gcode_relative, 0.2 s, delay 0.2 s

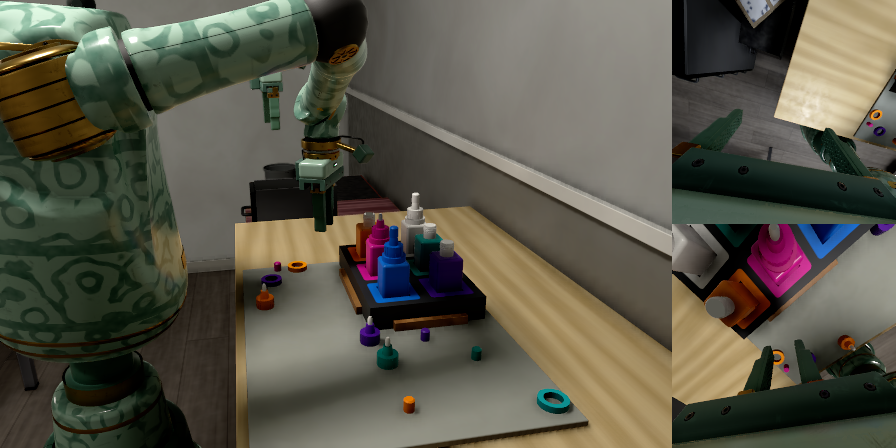R 400 58 126, 0 -1 -100, -52 -85 0, 30. L 367 458 253, 1 0 -100, 0 -100 0, 110. Base. Camera 196 -868 449, 22 92 -33, 97 -24 -2

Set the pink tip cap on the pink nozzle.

T1 G91 G1 X-26.4 Y23.4 Z-21.7 A-0.2 B0.1 C7.2 S29.9
